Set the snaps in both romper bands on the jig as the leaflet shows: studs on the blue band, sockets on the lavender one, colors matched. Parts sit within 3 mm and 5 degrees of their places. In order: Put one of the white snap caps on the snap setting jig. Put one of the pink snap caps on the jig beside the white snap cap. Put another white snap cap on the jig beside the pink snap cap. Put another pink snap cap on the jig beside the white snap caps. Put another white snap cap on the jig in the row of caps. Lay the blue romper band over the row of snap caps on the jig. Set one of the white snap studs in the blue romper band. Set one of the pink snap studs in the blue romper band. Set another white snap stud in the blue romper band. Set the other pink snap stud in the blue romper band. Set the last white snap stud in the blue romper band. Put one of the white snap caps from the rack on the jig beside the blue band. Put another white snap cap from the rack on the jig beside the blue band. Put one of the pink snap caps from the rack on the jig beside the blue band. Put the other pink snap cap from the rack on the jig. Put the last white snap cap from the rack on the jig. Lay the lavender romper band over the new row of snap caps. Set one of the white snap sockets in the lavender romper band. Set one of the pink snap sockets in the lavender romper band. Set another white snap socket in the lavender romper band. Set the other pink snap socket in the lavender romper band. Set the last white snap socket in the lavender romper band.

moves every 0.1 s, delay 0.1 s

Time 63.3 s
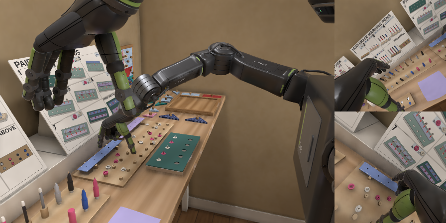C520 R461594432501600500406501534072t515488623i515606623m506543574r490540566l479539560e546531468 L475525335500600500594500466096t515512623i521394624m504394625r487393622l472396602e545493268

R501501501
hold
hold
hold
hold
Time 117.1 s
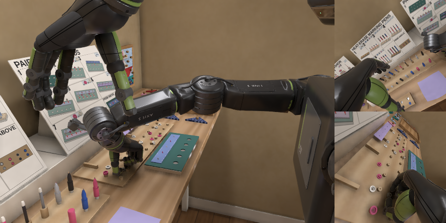C520 R469605417500600500542500591008t517530607i518563608m506544574r490540566l479539560e528548423 L475525335500600500594500466096t515512623i521394624m504394625r487393622l472396602e545494269

hold
hold
Rt500505500i500495500
hold
Ri500494500
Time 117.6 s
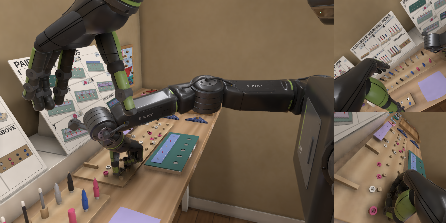C520 R469605417500600500542500591005t517532607i518561608m506544574r490540566l479539560e528548424 L475525335500600500594500466096t515512623i521394624m504394625r487393622l472396602e545494269

Ri501494500
Rt500498499i500499499
Rt501501498i501497498m500500499r500500498l500500498
R501500501m500500497r500500497
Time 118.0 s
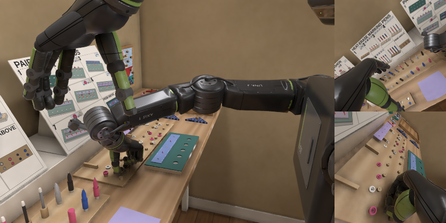C520 R470605417500600500542500591002t517533607i518557608m506544574r490540566l479539560e528548424 L475525335500600500594500466096t515512623i521394624m504394625r487393622l472396602e545494269

R501500501t500503498i500496498l501500497
R502500501m500500497r500500497
R502501501m500500497r500500497l501501497
Rm500500497
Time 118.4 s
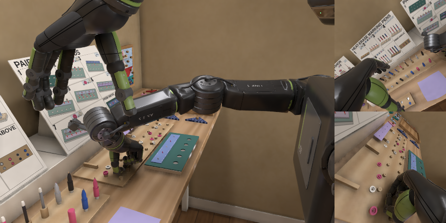C520 R469605417500600500542499591002t518533606i518557608m506544571r490540562l479539557e528548424 L475525335500600500594500466096t515512623i521394624m504394625r487393622l472396602e545494269

Rm500500497r500501498
R502500500m500500497r500501498l500501499
hold
hold
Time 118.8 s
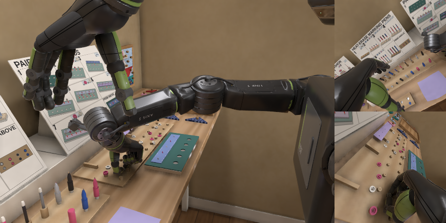C520 R470605417500600501542499591002t518534606i518557608m506544567r490541560l479540554e528548424 L475525335500600500594500466096t515512623i521394624m504394625r487393622l472396602e545494269

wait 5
R501496500
R501493500
R501491500
R502490501
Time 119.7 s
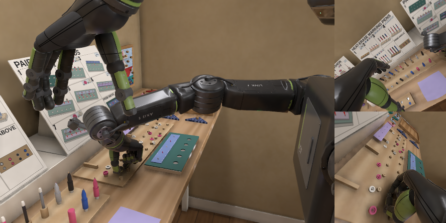C520 R469604417500600500542500591002t518534606i518557608m506544566r490541559l479541554e528547423 L475525335500600500594500466096t515512623i521394624m504394625r487393622l472396602e545494269

R505488502500498500500
R508487504500496500500
R513487507499492500500
R518490510499488500500
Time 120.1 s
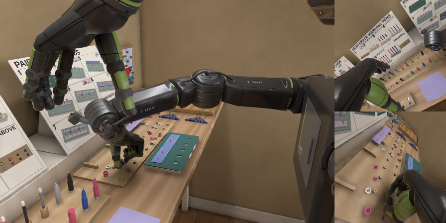C520 R471600418500600501539499592002t518534606i518557608m506544566r490541559l479541554e529544427 L475525334500600500594500466096t515512623i521394624m504394625r487393622l472396602e545494269

R521493511500486500500
R522497509500485500500e510485532
R521499509500485500500e511481527
R521500510500485500500e512479524
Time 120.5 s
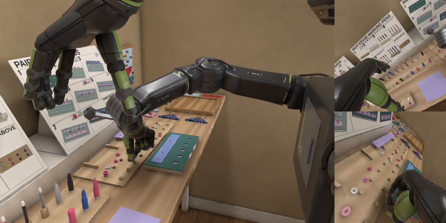C520 R479597422500600500519500598002t518534606i518557608m506544566r490541559l479541554e532537444 L475525335500600500594500466096t515512623i521394624m504394625r487393622l472396602e545494269

R521500510499485499500e513479522
R522500510499485499500
R522500510500485500500
R521500510500486500500
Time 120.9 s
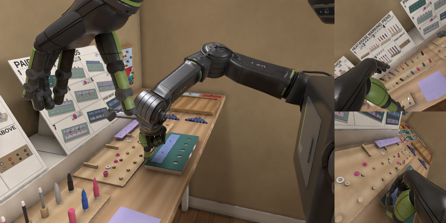C520 R488598426500600500496500600002t518534606i518557608m506544566r490541559l479541554e538529454 L475525335500600500594500466096t515512623i521394624m504394625r487393622l472396602e545494268

R516501508500489500500
R511502505500494499500
R505502502
R502500501500499500500
